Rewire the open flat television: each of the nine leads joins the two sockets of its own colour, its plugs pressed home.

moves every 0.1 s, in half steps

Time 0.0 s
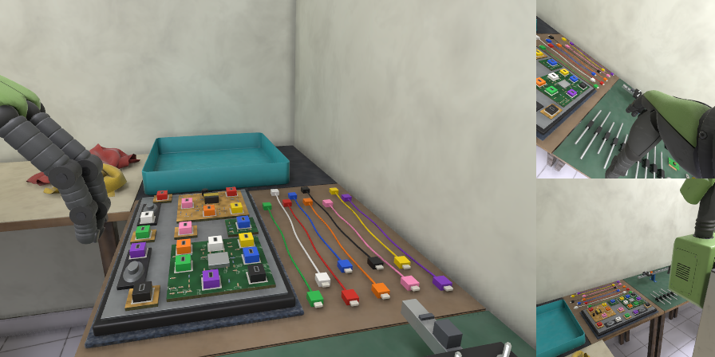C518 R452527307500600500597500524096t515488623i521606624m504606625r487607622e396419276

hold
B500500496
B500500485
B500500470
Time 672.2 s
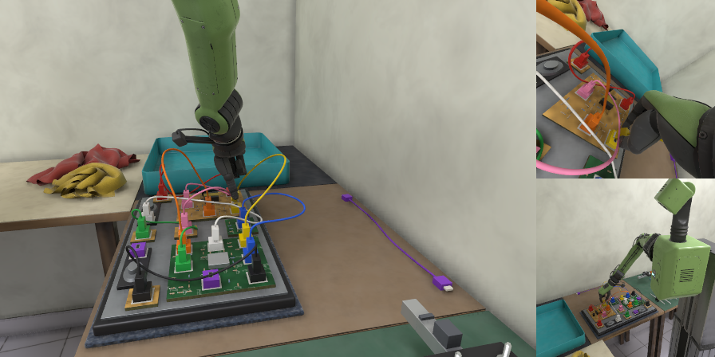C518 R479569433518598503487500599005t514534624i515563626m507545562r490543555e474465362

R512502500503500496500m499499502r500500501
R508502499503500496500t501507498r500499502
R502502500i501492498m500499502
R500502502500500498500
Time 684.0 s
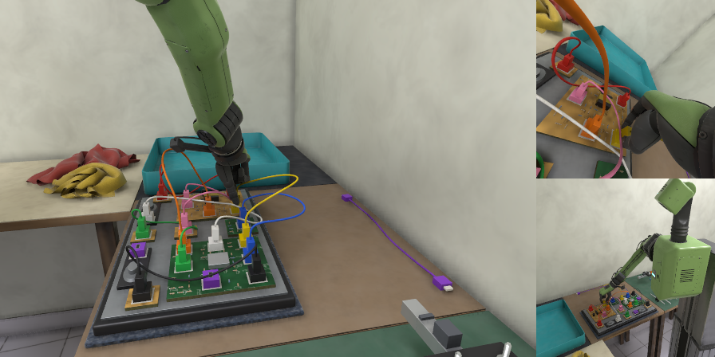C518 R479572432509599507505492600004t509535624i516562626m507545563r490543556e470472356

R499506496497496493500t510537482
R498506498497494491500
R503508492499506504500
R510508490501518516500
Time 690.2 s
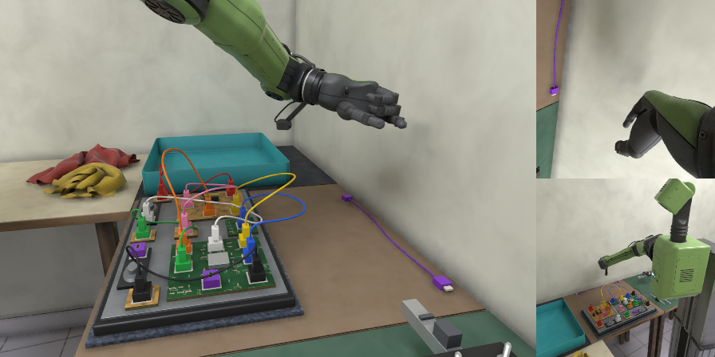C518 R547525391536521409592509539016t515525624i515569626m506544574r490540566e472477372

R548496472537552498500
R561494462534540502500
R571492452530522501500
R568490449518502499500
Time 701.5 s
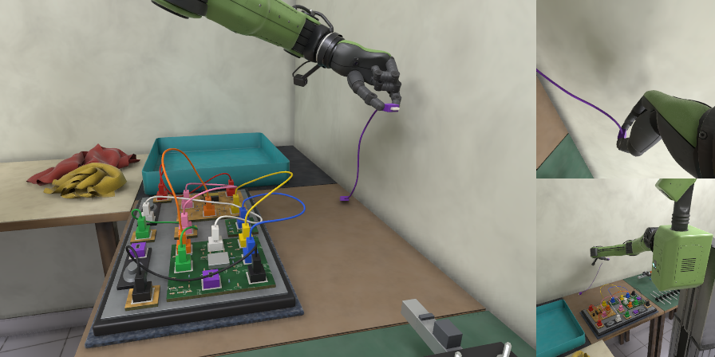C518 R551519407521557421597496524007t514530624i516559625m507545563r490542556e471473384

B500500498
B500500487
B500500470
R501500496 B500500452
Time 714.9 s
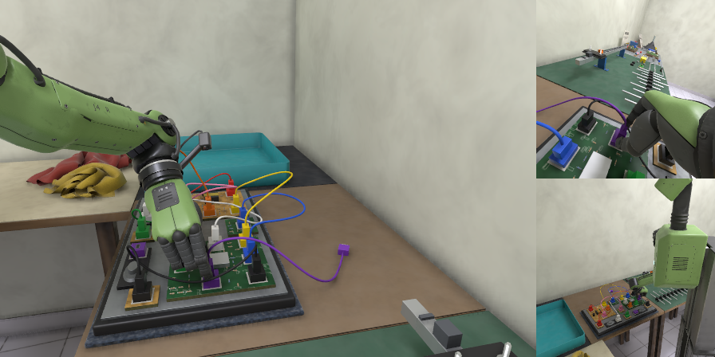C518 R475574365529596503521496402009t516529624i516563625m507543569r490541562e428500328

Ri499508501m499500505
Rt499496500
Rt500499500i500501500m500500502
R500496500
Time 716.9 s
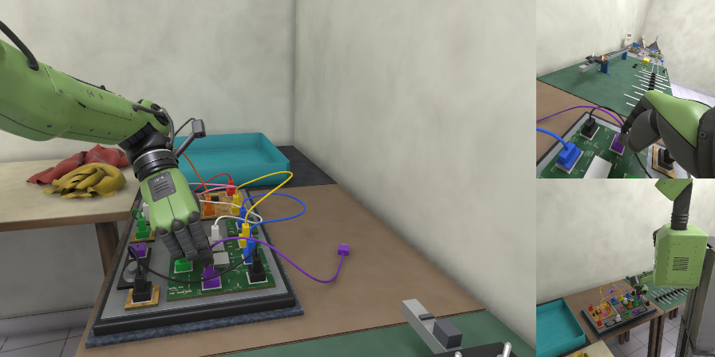C518 R476569365533594506524498403000t516537624i516555625m506544570r490540561e430496325

R500514500t501518493i503482493m500500497r500500497
R500514498t501516494i503484494m500500497
Rt501515495i503485494m500500497r500501497
Rt501513496i503487495m500500497r500501497
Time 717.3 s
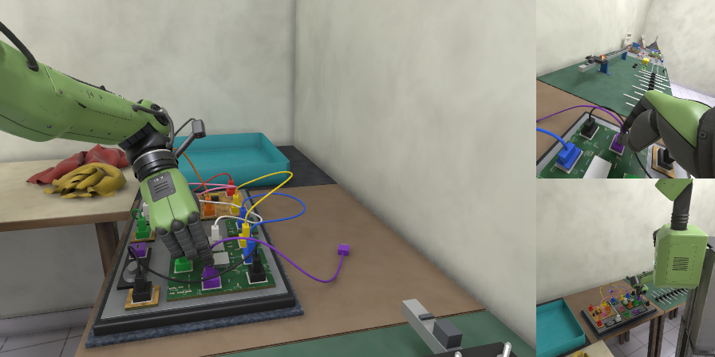C518 R476569365533594506524498403000t516537624i517555625m506544567r490541559e429496325

R502514498t500511497i501489496m500500497
R504514499500500502500t499509498i500491497r500501498
Rt499507498i500492497m500501498
R500510498t499502498i500497498m500500501r500500502
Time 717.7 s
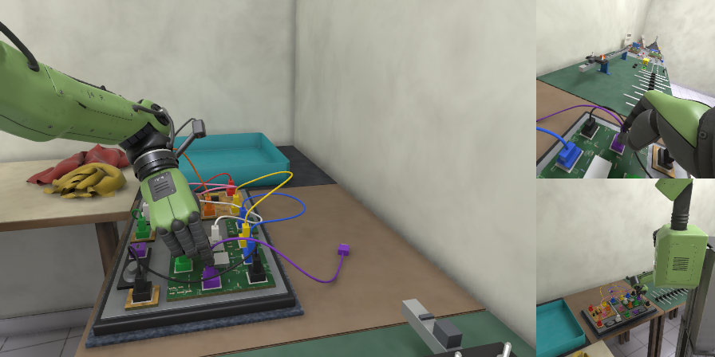C518 R476569365533594506524498403000t517538624i517556625m506545563r490542556e429497325

R500506498t499494500i499506500m500497504r500499505
R498502498500500500500t498488500i498512500m500499506r500499507
R496494499t498487501i498513501m500500505r500500507
R494472499498490498500t498487501i498511500m500500504r500499505
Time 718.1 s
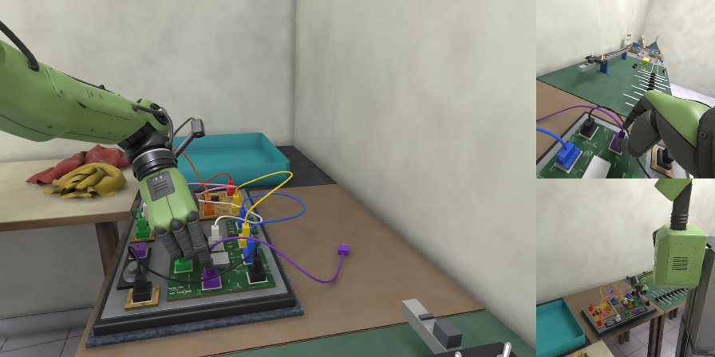C518 R475569365533594506524498403010t516529624i516565625m507543569r490541563e429496324

R492444497496480497500t499495500i499503500m500500502r500499503
R487416496494468497500t500499500m500500502
R486394498489456496500t500501500i500499500m500500502
R499386504483450493500m500500502
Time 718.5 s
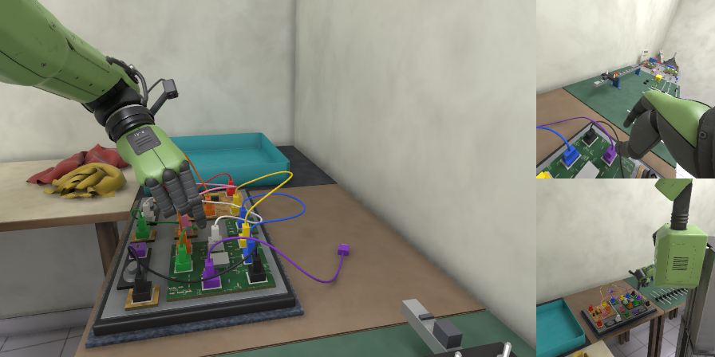C518 R473549365534594510550491414016t515524624i515569625m507543572r490540566e437482316

R520394514477446490500t500501500m500500502
R548422525473444491500m500501502
R571452535471444491500
R579478536468444494500
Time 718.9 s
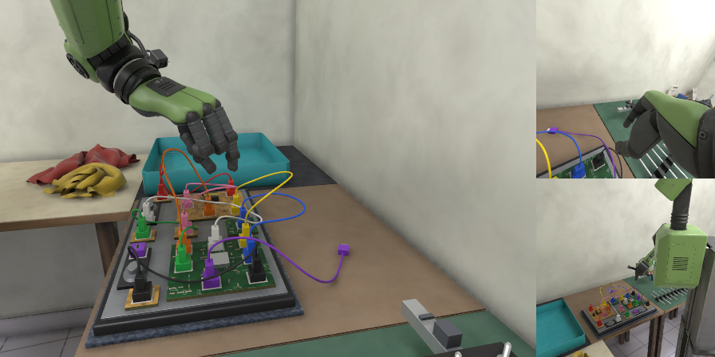C518 R484534370537593506579472445016t515525624i515569625m507543574r490540566e459458321

R577494536466444498500
R581502537466448498500
R586506540466450498500
R594510545473458501500
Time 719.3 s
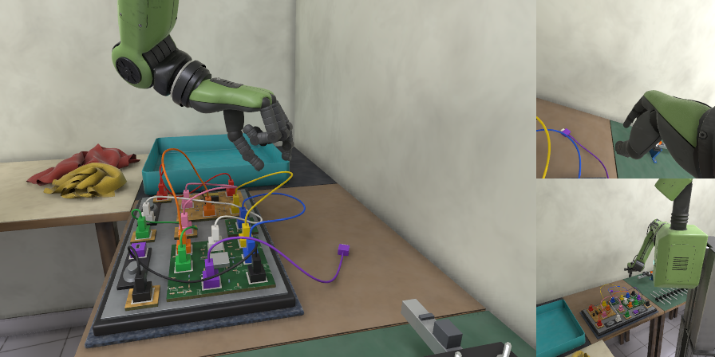C518 R500535377537593497591463482016t515525624i515569625m507543574r490540566e473443339

R600512546485468503500
R597518539496472510500
R588524534503472517500e494508489
R563524523507480517500e490516478
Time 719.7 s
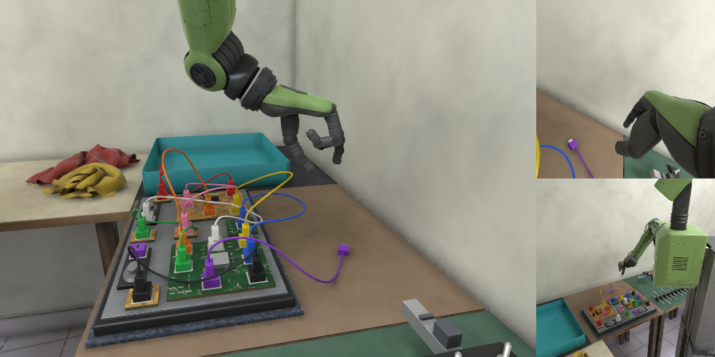C518 R520539386531595499595469506016t515525624i515569625m507543574r490540566e474441341

R538520513511486516500e500500498
R527516509511490516500
R523514506515492517500
R528520503529494521500
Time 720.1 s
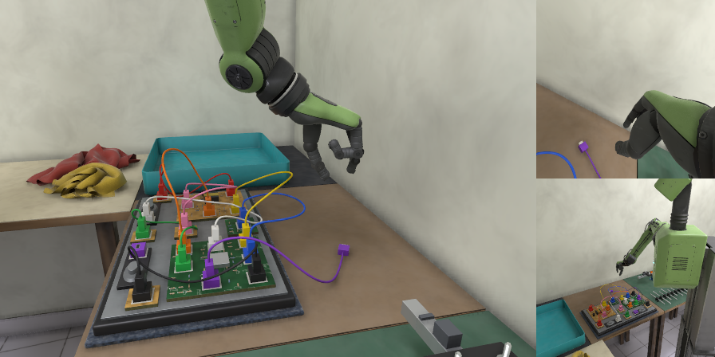C518 R527543388518598510597481513016t515525624i515569625m507543574r490540566e474442341

R530526493543498524500
R522536490553506523500
R513546494559516521500
R504564501556530514500
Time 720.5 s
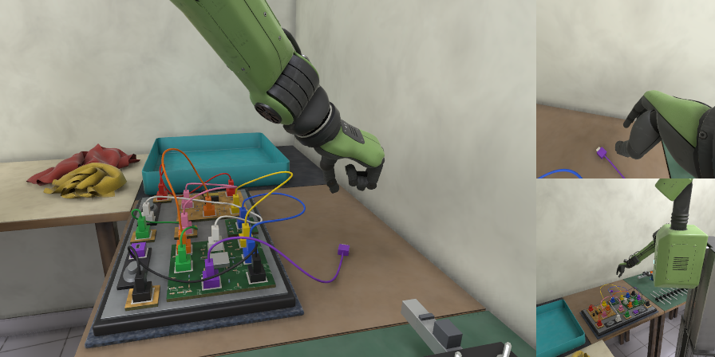C518 R531550388503590544600495504016t515525624i515569625m507543574r490540566e464460329

R499582506549538513500
R495584507537538511500
R495572507523534510500
R497542506509520506500
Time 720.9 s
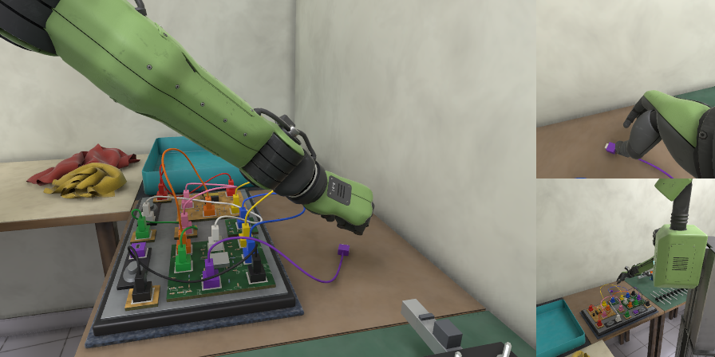C518 R531565389511575565597505478016t515525624i515569625m507543574r490540566e452485333

R500516502
R500502500500502500500
hold
hold
hold
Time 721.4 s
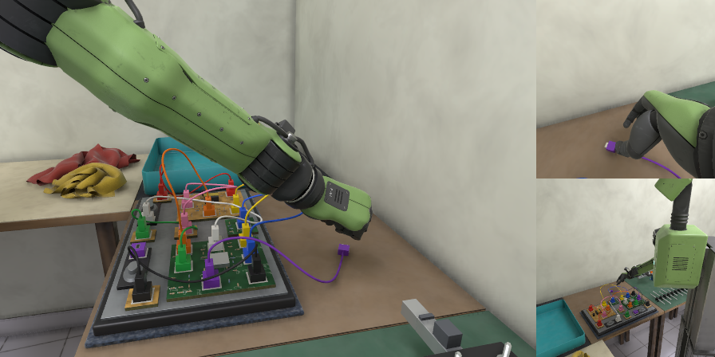C518 R531568390512574566596507474016t515525624i515569625m507543574r490540566e451487334

R500508500e500508500
R500524500e500524500
R500538500e500538500
R502540500e500540500
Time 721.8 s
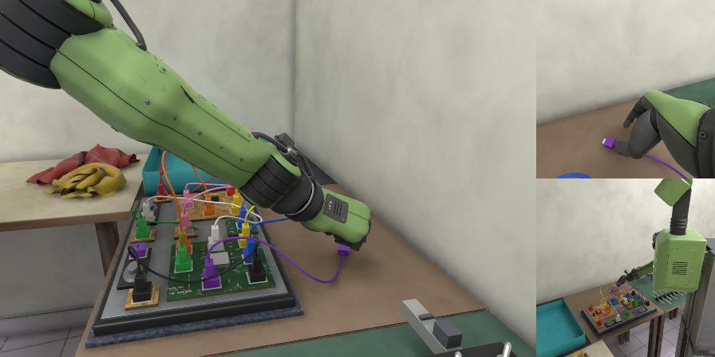C518 R531574390512574566596507474016t515525624i515569625m507543574r490540566e450492334

R502532500e502532498
R500514500
hold
hold
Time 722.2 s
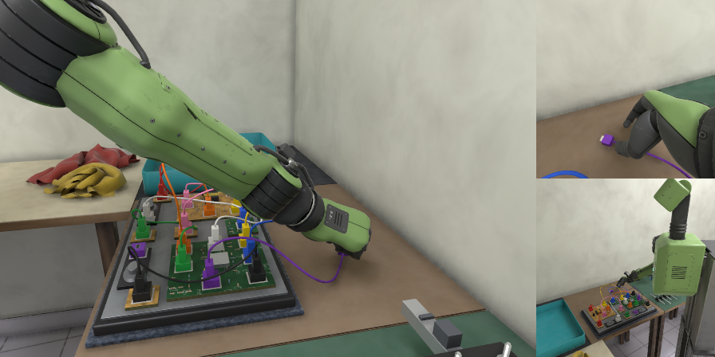C518 R531576390512575566596507474016t515525624i515569625m507543574r490540566e451496334

hold
hold
R504510511502500498500
R506520521505500497500
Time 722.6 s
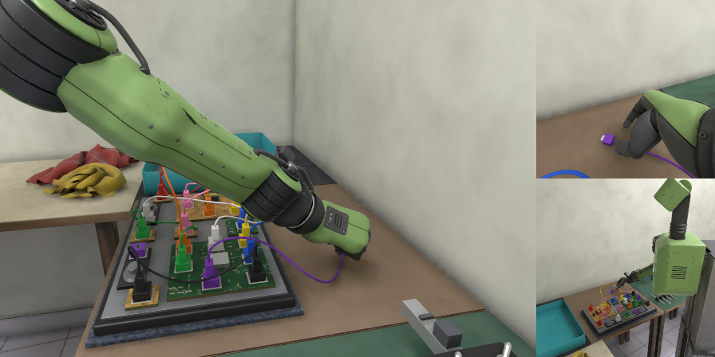C518 R531578391513574567596506474016t515525624i515569625m507543574r490540566e450497335

R509528530507502495500
R510534534509502495500
R509534532507502495500
R508530526
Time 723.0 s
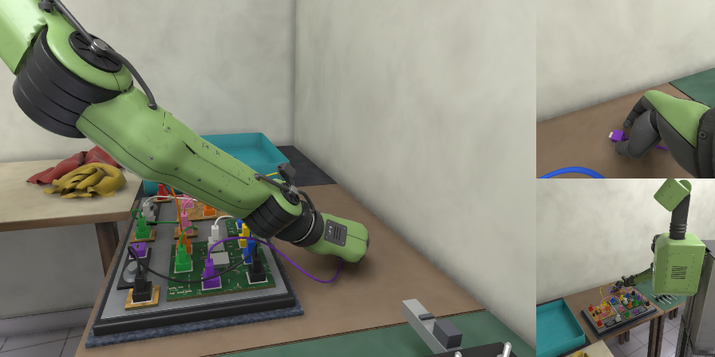C518 R533584397515570570596505474016t515525624i515569625m507543574r490540566e448506347

R505524515503500496500
R503518509
R501508504
hold
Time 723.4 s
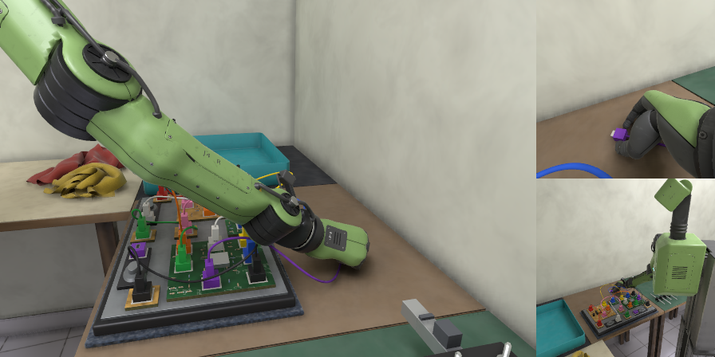C518 R534587399517568571596503474015t515525624i515567625m507543574r490540566e449508355

Rt500507500i500494501
Rt500511500i500491501
Rt500503500i500498500
R493508503500500502500t501509498i501490497m500500498r500500498
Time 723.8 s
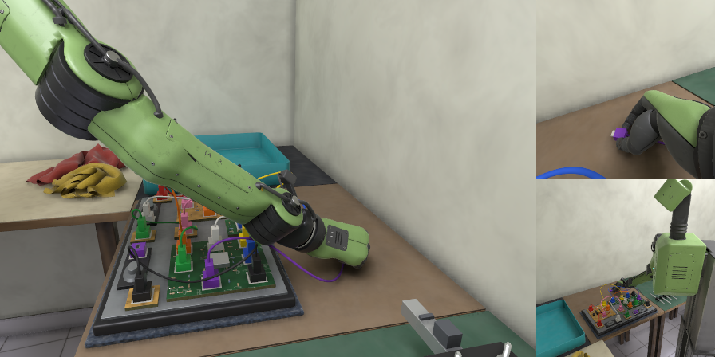C518 R535587399517569571596503474008t515531625i516564626m507543574r490540566e449508355

Rt501515495i502484494m500500497r500500497
Rt502518494i503482493m500500497
Ri503482494m500500497r500500497
Rm500500497r500500497
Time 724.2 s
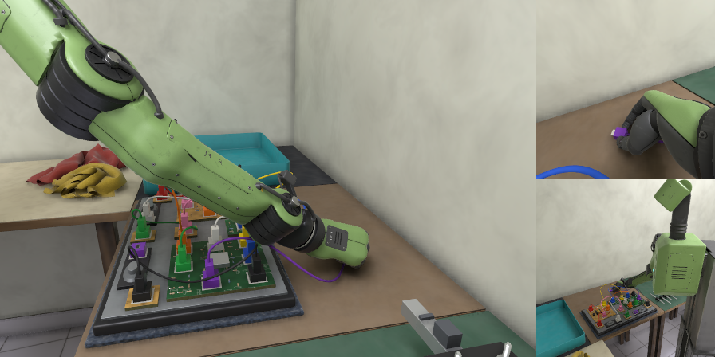C518 R534587400517569571596503474005t516533624i516563625m507544570r490540562e449508355

Rt501516495m500500497
Rm500500497r500500497
hold
R498490498498494498500m500500497r500501497
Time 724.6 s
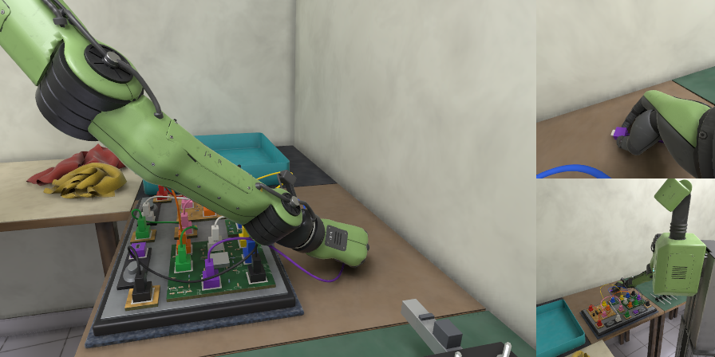C518 R534587400517569571597503474005t516533624i517563625m507544567r490540559e449508355

R503460494497482491500
R506422489493466483500t501513496i501484495m500500497
R502392486486452477500t501511497i501486496r500501499
R498386486478446476500t502513496i502485495m500501498
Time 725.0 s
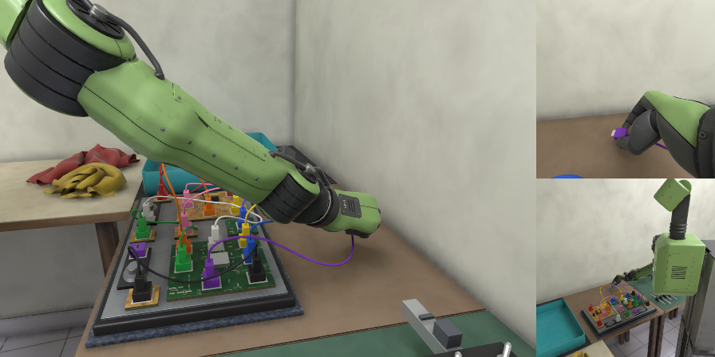C518 R535569397507573568599488502005t515532624i515562625m507544564r490541557e452499341

R500396490468448476500t502516495i503483494r500501499
R501414494461452477500t502517494r499501499
R499430496457452478500
R496442497457452478500
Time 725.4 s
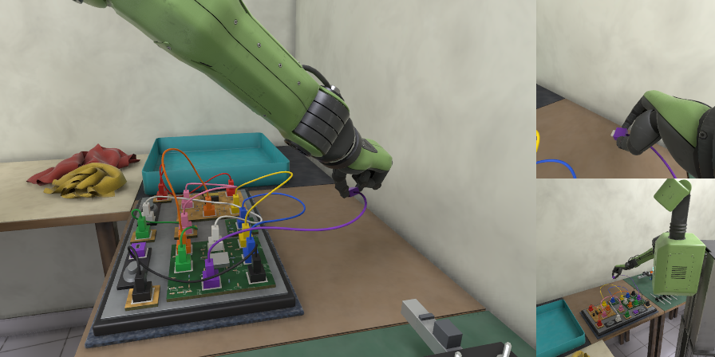C518 R535553395500589545588479542006t515533624i516562625m507545563r489543556e463476331

R496450499457450480500
R493458503460448485500t501514496i502485495r500501500
R488464508466444488500t500508497i501491497
R478468510473440493500t500506498i501493498
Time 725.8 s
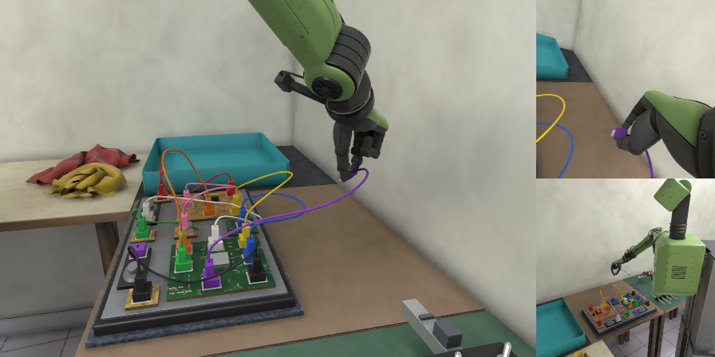C518 R533544395498598518561487578006t515532624i515562625m507545563r489543556e472456337

R468472511480438499500t500507498
R456484517486442498500
R445504525493452495500
R446520529496466489500t501508498
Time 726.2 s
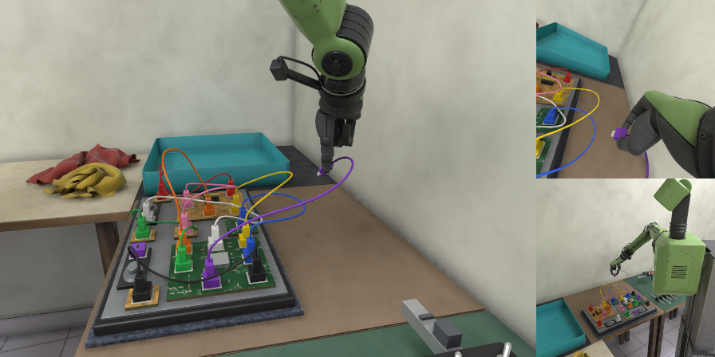C518 R523543399497600508525493597007t515531624i515562625m507545563r489544556e475448343

R463526528495484485500
R478528522491496482500
R480526519489500480500
R483520515489502480500
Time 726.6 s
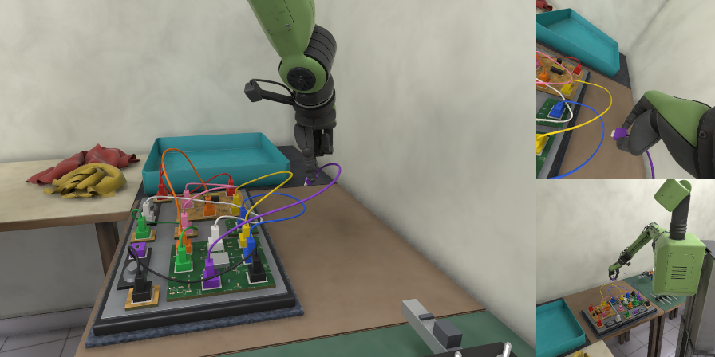C518 R518549403509600502520496598007t515532624i515562625m507545563r489544556e476448344

R488512510489502482500
R493508505489502484500
R498506502490502486500
R498506502490502486500
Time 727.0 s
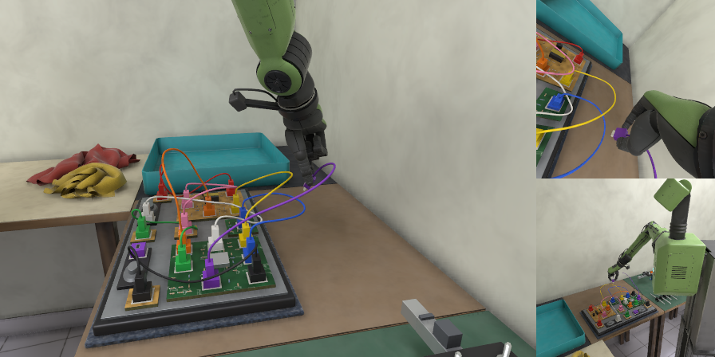C518 R517551404522597493522502598007t515532624i515562625m507545563r489544556e476447346

R496504501489502484500
R494504499487502481500
R492502497485504479500
R493498495485504479500
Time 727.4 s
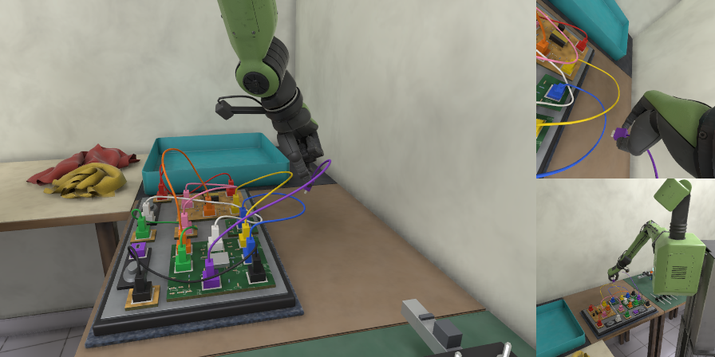C518 R517551403536592483525509596007t515532624i515562625m507545563r489544556e477445348

R493496495484502477500
R491492492484502477500
R488490490484502477500
R486486489484502477500t501509498i501492498
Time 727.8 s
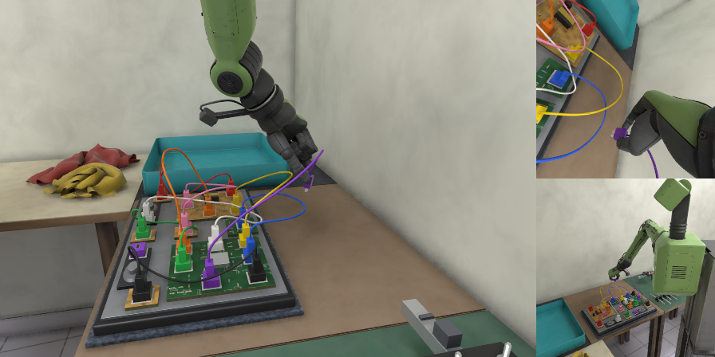C518 R515549400550582472529515595007t515532624i515562625m507545563r489544556e478443351

R486484489482502476500t501508498i501493498
R478474484477500470500t500510497i501491497
R463460477466496460500t501511497i502489497
R446452470460488461500t501513496i502487496
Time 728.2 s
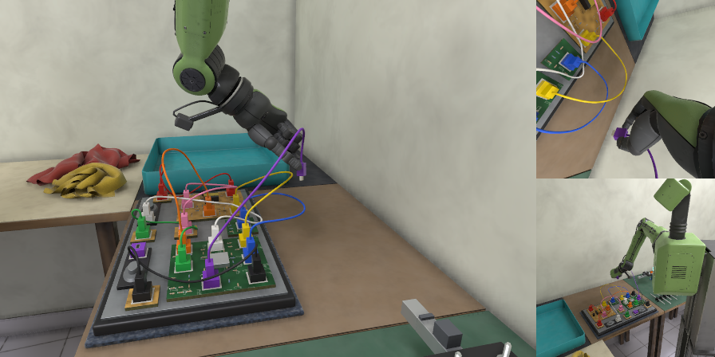C518 R510541396569559459532527591006t515532624i516562625m507545563r489544556e479441357

R432456472456480472500t501515495i502485495
R413474475455470488500t501517494i502484494
R396494480456462507500t502517494i503483494
R385508482464460522500
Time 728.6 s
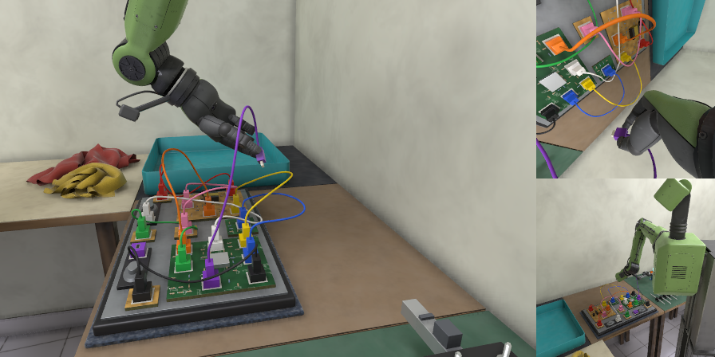C518 R490536392581544461511553584006t515533624i515562625m507545563r489544556e480441360

R381512483474464530500e487528435
R383520482491476537500e483536426
R391536483508494544500e474542418
R395546486520508548500e465548411
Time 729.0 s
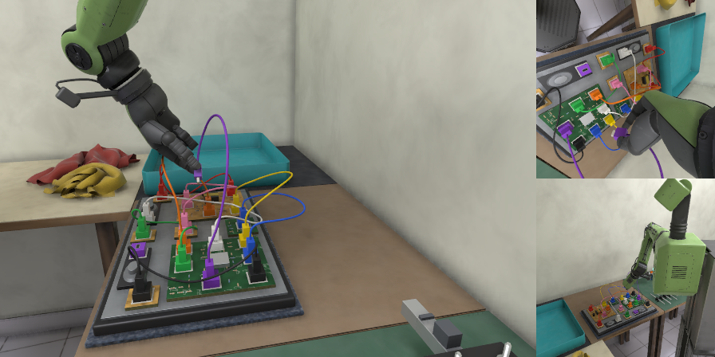C518 R466543388570565471484554582006t515533624i516562625m507545563r489544556e476448345

R396550490526518551500
R400552493529522552500
R405552498532526550500
R427554499531522546500
